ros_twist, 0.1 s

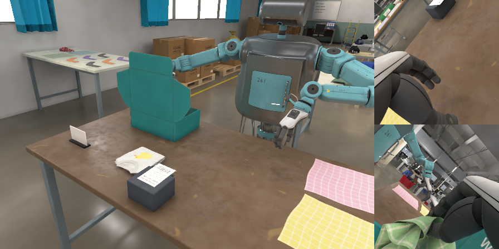R 411 -378 1013, 2 62 -78, 1 78 62, 0, tips 13 35 125, 22 48 125, 4 50 125. L 449 176 922, -1 0 -100, -97 26 0, 60, tips 15 -10 124, 21 -84 125, 4 -84 125. Base. Camera 1413 340 1395, -76 -50 -42, -56 83 3

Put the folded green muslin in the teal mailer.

right_twist: {linear: {x: -0.001, y: -0.018, z: -0.136}, angular: {x: 0.00, y: 0.03, z: 0.03}}
right_gripper: {position: 0.000}
right_thumb: {thumb_x: 0.000, thumb_y: 0.000, thumb_z: 0.000}
right_index: {index_x: 0.000, index_y: 0.000, index_z: 0.000}
right_middle: {middle_x: 0.000, middle_y: 0.000, middle_z: 0.000}
left_twist: {linear: {x: 0.000, y: 0.000, z: 0.000}, angular: {x: 0.00, y: 0.00, z: 0.00}}
left_gripper: {position: 0.060}
left_thumb: {thumb_x: 0.000, thumb_y: 0.000, thumb_z: 0.000}
left_index: {index_x: 0.000, index_y: 0.000, index_z: 0.000}
left_middle: {middle_x: 0.000, middle_y: 0.000, middle_z: 0.000}
cmd_vel: {linear: {x: 0.000, y: 0.000}, angular: {z: 0.00}}
